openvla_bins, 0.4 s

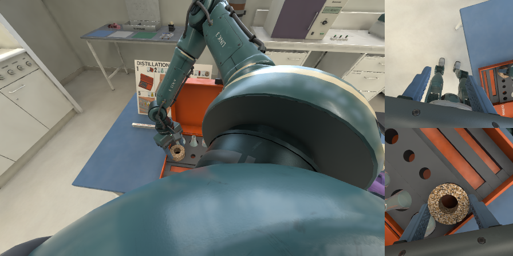R -71 98 583, 24 75 62, -61 61 -51, 65. L -330 67 123, -8 61 79, 58 -62 53, 60. Base. Head -55 50. Camera 571, 0 -64 -77

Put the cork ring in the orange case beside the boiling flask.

128 129 130 128 128 128 141 128 128 128 128 128 128 140 128 128 128 128 128
